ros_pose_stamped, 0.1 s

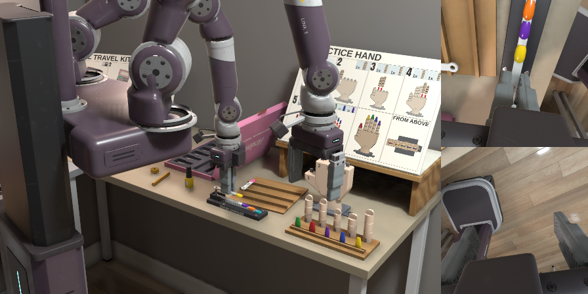R 283 -385 1012, 0 0 -100, 0 -100 0, 94. L 368 0 834, 0 0 -100, -97 -26 0, 9. Base. Camera -478 -1083 1494, 56 74 -37, 80 -61 -1
right_pose: {position: {x: 0.2832, y: -0.3849, z: 1.0119}, orientation: {x: -1.000, y: 0.000, z: 0.001, w: 0.001}}
right_gripper: {position: 0.0940}
left_pose: {position: {x: 0.3680, y: -0.0003, z: 0.8336}, orientation: {x: -0.793, y: 0.609, z: 0.000, w: 0.001}}
left_gripper: {position: 0.0091}
base: {forward: 0.0000, left: 0.0000, turn_left: 0.000}

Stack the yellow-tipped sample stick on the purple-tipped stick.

right_pose: {position: {x: 0.2835, y: -0.3848, z: 1.0119}, orientation: {x: -1.000, y: 0.000, z: 0.001, w: 0.001}}
left_pose: {position: {x: 0.3667, y: -0.0008, z: 0.8308}, orientation: {x: -0.794, y: 0.609, z: 0.004, w: -0.001}}
left_gripper: {position: 0.0001}
base: {forward: -0.0001, left: 0.0000, turn_left: 0.000}
